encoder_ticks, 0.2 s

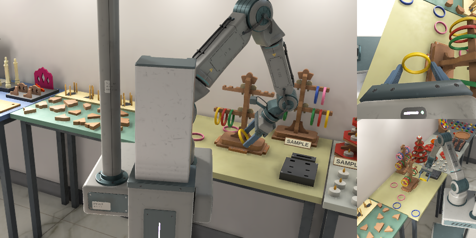R joints 55 39 -1 114 40 54 2, 379 -267 98, 26 52 -81, 96 -7 27, 76. Torso joints 512. Base. Camera -1018 -86 692, 93 6 -36, 8 -100 4
2675,2493,2038,3341,2503,2662,2067,76,512,0,0,2048

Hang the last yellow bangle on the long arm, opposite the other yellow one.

2734,2592,2037,3202,2494,2773,2046,72,512,0,0,2048
